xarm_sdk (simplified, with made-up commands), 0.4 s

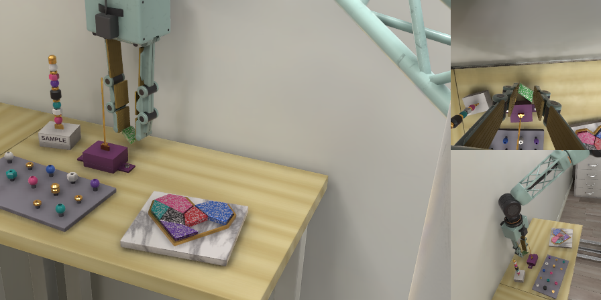R 773 768 58, 0 0 -100, -20 -98 0, 38. Camera -129 234 560, 82 32 -47, 38 -92 3
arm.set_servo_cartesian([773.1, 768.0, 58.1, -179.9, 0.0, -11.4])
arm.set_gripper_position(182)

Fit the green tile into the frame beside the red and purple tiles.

arm.set_servo_cartesian([766.3, 682.3, 65.6, -179.9, 0.0, 14.2])
arm.set_gripper_position(136)
